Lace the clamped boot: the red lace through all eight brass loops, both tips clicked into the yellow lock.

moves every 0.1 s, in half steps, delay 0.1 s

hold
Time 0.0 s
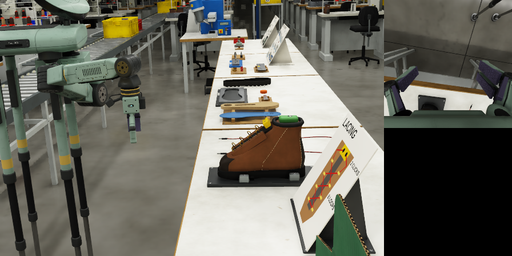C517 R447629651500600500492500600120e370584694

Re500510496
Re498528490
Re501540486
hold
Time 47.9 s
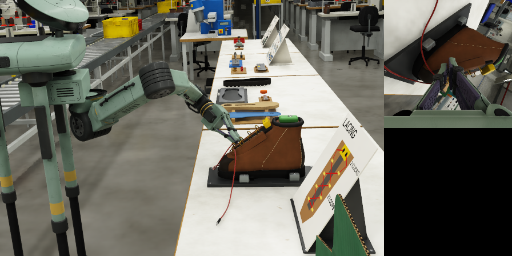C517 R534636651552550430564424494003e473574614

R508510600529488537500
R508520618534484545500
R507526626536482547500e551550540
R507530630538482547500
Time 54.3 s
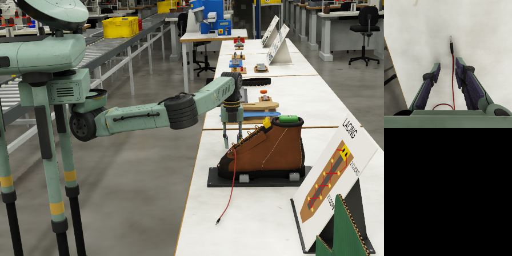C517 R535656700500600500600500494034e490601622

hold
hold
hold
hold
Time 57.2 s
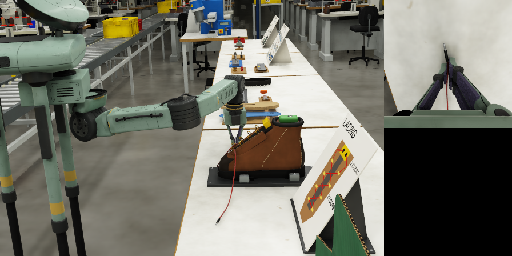C517 R538660703500600500600500500003e492604626

R498466492500520500500
R495444484500544498500
R491426474500568498500
R487422463502582496500
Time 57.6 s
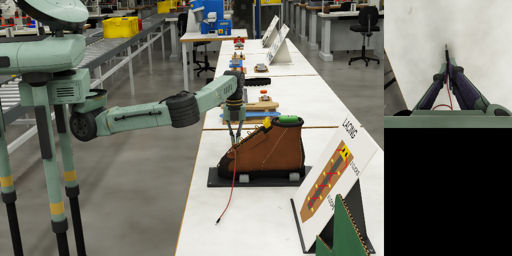C517 R538654702501600500599499484003e490600625

R486428457502588494500
R484436451502590492500
R482442445504592490500
R478448439506592488500
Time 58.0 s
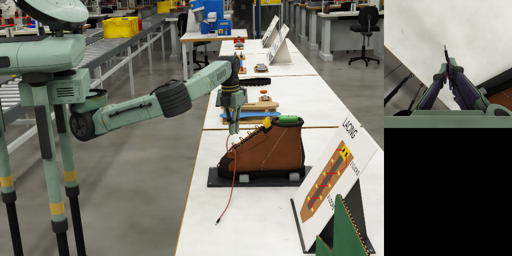C517 R535638693505600500571496430003e483589617

R476452435509590486500e448486442
R477458433511588484500e446498440
R477464427515590483500e436496438
R477468425517588479500e434508433
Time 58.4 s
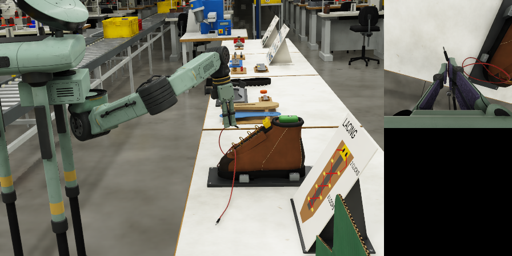C517 R531628680516599500514498401003e472584605

R477472425521586477500e430514435
R479478423525584475500e416508437
R479482425529582473500e406504440
R479486427531580471500e404512444
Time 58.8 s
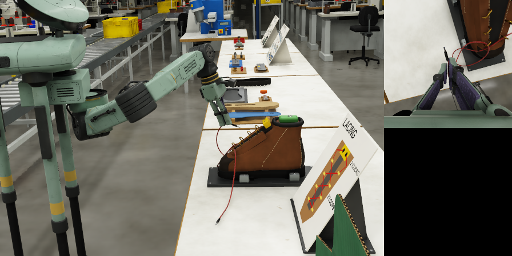C517 R526622664533595500454516413003e456585591

R481492427535576471500
R483498423535566471500
R485504425531554475500
R494512442519534485500
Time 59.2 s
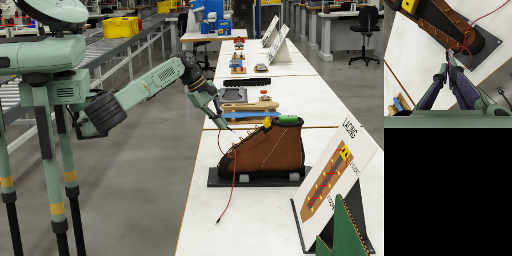C517 R522620648552586500424546455003e436589579

R502520456508516494500
R509522476502504498500
R508518490
R506510500
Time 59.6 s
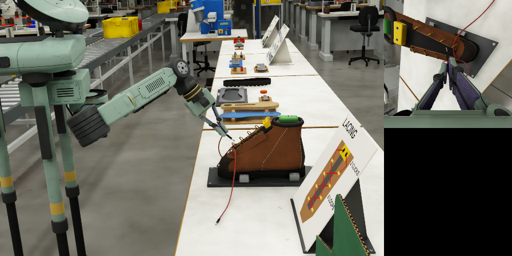C517 R522623638558582499421555472003e427596575

R504504502
hold
hold
hold
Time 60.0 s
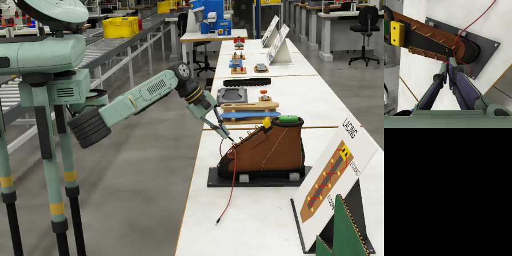C517 R523625638558582499422555472003e427597575

hold
hold
hold
R500502500488498498500
R502502500476498495500
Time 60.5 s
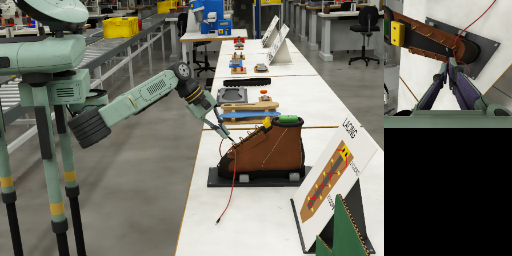C517 R523625638558581499422555472003e427596575

R504504500470498493500
R504506500474498495500
R504506500482496497500
R502504500490498498500
